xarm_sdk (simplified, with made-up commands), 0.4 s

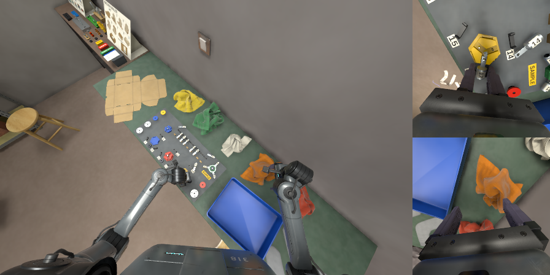R 300 -330 203, 0 0 -100, 100 0 0, 94. L 273 143 45, 0 0 -100, 29 -96 0, 29. Base. Camera 216 4 928, 36 2 -93, 7 -100 0
right.set_servo_cartesian([299.7, -329.9, 203.4, -179.9, 0.0, 89.8])
right.set_gripper_position(850)
left.set_servo_cartesian([273.0, 143.4, 44.7, -179.8, -0.2, 17.0])
left.set_gripper_position(262)
base.move(0.0, 0.0, 0.0)

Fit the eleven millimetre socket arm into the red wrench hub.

right.set_servo_cartesian([299.5, -330.1, 203.4, -179.8, 0.0, 89.8])
left.set_servo_cartesian([307.1, 107.0, 87.4, -180.3, -0.1, 28.8])
base.move(-0.1, 0.1, 0.0)
